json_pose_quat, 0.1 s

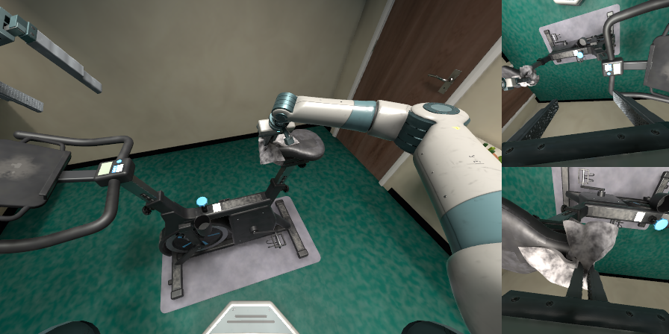R 754 -71 996, 45 12 -88, -24 97 1, 10. L 507 399 1325, 45 -12 -88, -18 96 -22, 128. Base. Head 0 47. Camera 133 4 1504, 68 0 -73, 0 -100 0
{"right": {"position": [0.754, -0.071, 0.996], "rotation": [0.238, -0.116, 0.964, 0.032], "gripper": 0.010}, "left": {"position": [0.507, 0.399, 1.325], "rotation": [0.224, -0.114, 0.964, -0.089], "gripper": 0.128}, "base": [0.000, 0.000, 0.000], "head": [0.000, 0.820]}

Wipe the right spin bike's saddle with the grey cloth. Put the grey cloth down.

{"right": {"position": [0.779, -0.121, 0.999], "rotation": [0.242, -0.085, 0.966, 0.020], "gripper": 0.006}, "left": {"position": [0.508, 0.398, 1.325], "rotation": [0.224, -0.113, 0.964, -0.089]}}
